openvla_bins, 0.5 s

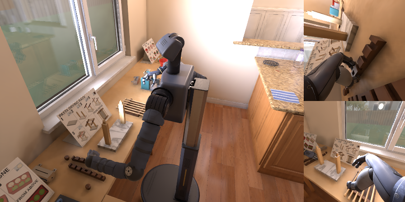R -28 -142 1525, -30 95 0, -95 -30 1, 53, tips 15 12 124, 24 81 125, 6 81 126, -10 40 66, -21 39 60. L -416 414 1241, -56 59 58, -26 54 -80, 20, tips 15 -28 124, 24 -63 126, 6 -63 125, -10 -40 64, -21 -39 58. Base. Camera 1059, 0 -83 -56

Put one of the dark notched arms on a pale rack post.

128 128 128 128 128 128 142 128 128 128 128 128 128 128 128 128 128 128 128 128 128 128 128 102 110 128 128 128 11 128 125 127 128 130 127 128 131 128 128 128 125 128 128 126 128 128 128
